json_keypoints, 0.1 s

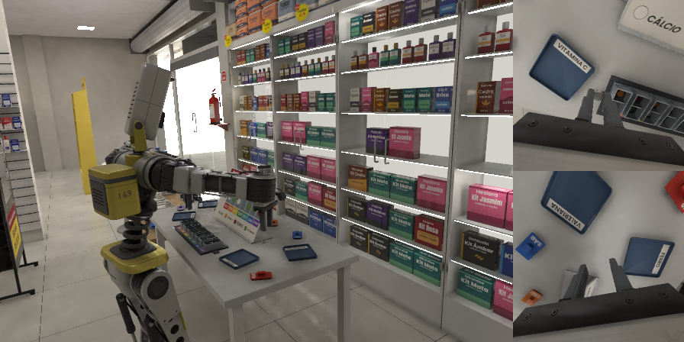R 379 -301 101, 0 0 -100, -97 -25 0, 40. L 369 225 80, 0 0 -100, -17 -99 0, 17. Base. Camera -534 -1210 589, 68 71 -20, 71 -70 -5
{"right": {"points": [379.4, -301.5, 221.2, 407.9, -293.5, 101.1, 349.9, -308.8, 101.3]}, "left": {"points": [368.2, 225.1, 200.5, 365.4, 207.2, 80.4, 371.8, 243.7, 80.6]}, "base": [0.0, 0.0, 0.000]}

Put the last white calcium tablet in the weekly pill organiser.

{"right": {"points": [379.5, -301.5, 220.6, 408.0, -293.6, 100.5, 350.0, -308.8, 100.7]}, "left": {"points": [324.2, 189.5, 188.6, 319.6, 171.7, 68.7, 328.2, 205.4, 68.4]}, "base": [0.1, 0.0, 0.000]}
